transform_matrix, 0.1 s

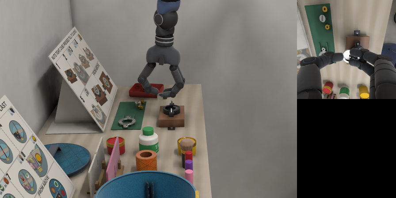R 759 -333 888, 10 -1 -99, -99 -2 -10, 14, tips 0 -19 158, 15 18 160, -15 17 160. Base. Camera 496 1182 1459, 18 -92 -36, -98 -18 -5
matrix: 0.021 -0.995 0.102 0.759 -1.000 -0.023 -0.014 -0.333 0.016 -0.101 -0.995 0.888; gripper: 0.014; thumb: 0.000 -0.019 0.158; index: 0.015 0.018 0.160; middle: -0.015 0.017 0.160
base: 0.000 0.000 0.000

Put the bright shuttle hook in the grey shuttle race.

matrix: 0.009 -1.000 0.024 0.736 -1.000 -0.009 0.000 -0.327 0.000 -0.024 -1.000 0.875; gripper: 0.000; thumb: 0.000 -0.016 0.156; index: 0.015 0.015 0.159; middle: -0.015 0.015 0.159
